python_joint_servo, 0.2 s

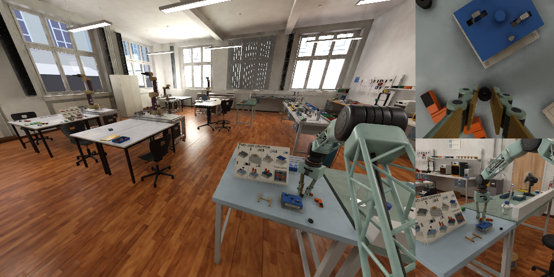R joints 15 57 72 0 51 -147, 961 -250 39, 0 0 -100, 74 67 0, 24. Torso joints 143. Base. Camera 71 231 761, 90 21 -38, 23 -97 0
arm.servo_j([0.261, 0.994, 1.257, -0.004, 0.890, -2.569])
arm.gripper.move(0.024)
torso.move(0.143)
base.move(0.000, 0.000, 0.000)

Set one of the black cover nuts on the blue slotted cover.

arm.servo_j([0.246, 0.944, 1.298, -0.004, 0.897, -2.638])
arm.gripper.move(0.000)
